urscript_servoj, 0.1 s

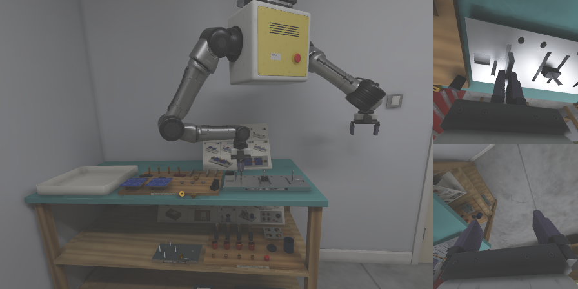R joints -54 0 72 113 51 -90 -11, -119 -560 1038, 1 0 -100, -76 -65 -1, 94. L joints 16 34 -100 121 10 -85 64, 86 96 910, 0 0 -100, -55 -83 0, 8. Torso joints 759. Base. Camera -714 638 1228, 87 -45 -20, -47 -88 -4
servoj([-0.9416, -0.0008, 1.2590, 1.9784, 0.8845, -1.5756, -0.1982]) # right
rq_move(0) # right
servoj([0.2738, 0.5859, -1.7434, 2.1092, 0.1800, -1.4916, 1.1162]) # left
rq_move(235) # left
set_torso([0.759])
set_base([0.000, 0.000, 0.0000])

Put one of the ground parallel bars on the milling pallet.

servoj([0.2715, 0.5838, -1.7435, 2.0942, 0.1779, -1.4793, 1.1133]) # left
rq_move(254) # left
